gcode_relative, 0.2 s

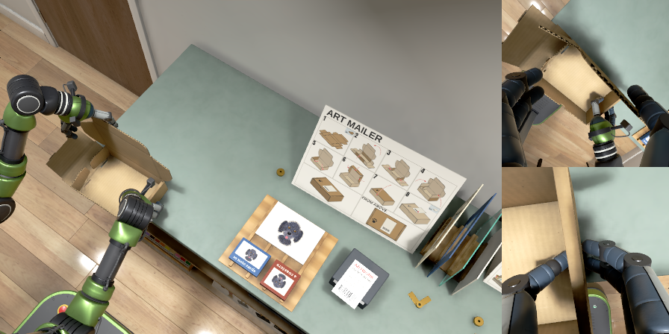R 582 -100 822, 38 -5 -92, -1 -100 5, 10, tips 0 -22 143, 12 5 145, -12 5 145. L 617 96 1051, 15 -1 -99, 69 -72 11, 98, tips 0 59 146, 12 -56 146, -12 -56 147. Base. Camera 306 -663 2207, 36 26 -90, 58 -82 0

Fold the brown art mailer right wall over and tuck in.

T1 G91 G1 X0.0 Y0.0 Z0.0 A0.0 B0.0 C0.0 S43.4
T1 M100 (thumb) 0.0 -17.2 1.0
T1 M100 (index) 0.0 23.0 0.9
T1 M100 (middle) 0.0 20.0 0.8
T2 G91 G1 X0.0 Y0.0 Z0.0 A0.0 B0.0 C0.0 S77.9
T2 M100 (thumb) 0.0 -6.4 -0.4
T2 M100 (index) 0.0 8.5 -0.4
T2 M100 (middle) 0.0 7.5 -0.3
